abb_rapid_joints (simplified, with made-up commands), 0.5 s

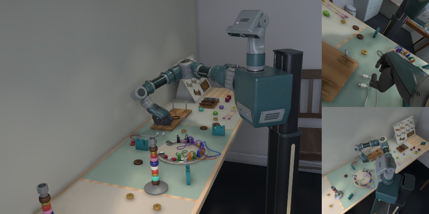R joints 94 67 -108 92 116 -105 -120, 387 -357 59, -9 -17 -98, -85 52 -1, 10, tips 17 29 107, 17 65 108, 6 43 74, -10 40 66, -21 39 59. Torso joints 624. Base. Camera 679 1215 699, -17 -93 -32, -98 20 -6
MoveAbsJ [94.5,67.1,-108.5,92.0,115.6,-104.6,-120.3], v10, fine, tool0;
g_MoveTo 10.0;
Set_thumb [17.3,29.0,106.6];
Set_index [17.4,65.0,108.1];
Set_middle [6.1,43.0,74.0];
Set_ring [-10.0,40.0,65.7];
Set_little [-21.0,39.2,59.1];
Set_torso [624.4];
Set_base [0.0,0.0,0.0];

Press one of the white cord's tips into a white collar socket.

MoveAbsJ [92.5,58.2,-112.4,85.1,111.5,-104.9,-124.1], v80, fine, tool0;
Set_thumb [17.1,28.5,107.0];
Set_index [17.1,64.8,108.1];
Set_middle [5.8,43.3,73.6];
Set_ring [-10.0,40.4,65.9];
Set_little [-21.5,39.4,58.7];
Set_base [0.1,0.0,0.0];
